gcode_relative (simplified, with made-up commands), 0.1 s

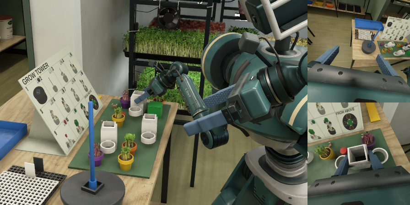R 221 -598 80, 66 -36 -66, -48 -88 0, 54. L 384 271 439, 63 -54 -56, -66 -75 0, 110. Base. Camera 679 822 737, -31 -85 -41, -94 33 4

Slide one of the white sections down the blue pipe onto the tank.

T1 G91 G1 X1.1 Y0.4 Z13.4 A0.0 B0.0 C0.0 S45.0
